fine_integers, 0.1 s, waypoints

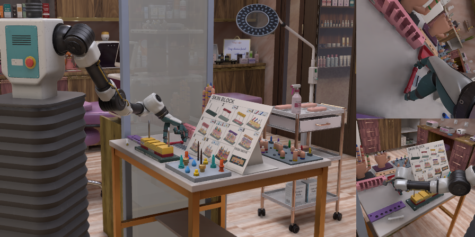R 558 -392 24, -15 -13 -98, 66 -75 0, 87, tips 15 -5 124, 24 96 127, 6 98 125, -10 40 66, -21 39 60. Base. Camera -1681 -1116 588, 94 30 -19, 30 -95 0
55765,-39217,2434,28594,10834,-2893,8681,1497,-470,12441,2352,9618,12676,624,9804,12521,-981,4004,6624,-2101,3932,5964,0,0,0

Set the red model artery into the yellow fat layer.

55717,-39269,1783,28523,10952,-2863,7152,1512,-86,12435,2356,9848,12594,624,9648,12521,-983,4004,6621,-2075,3934,5979,-3,14,-1
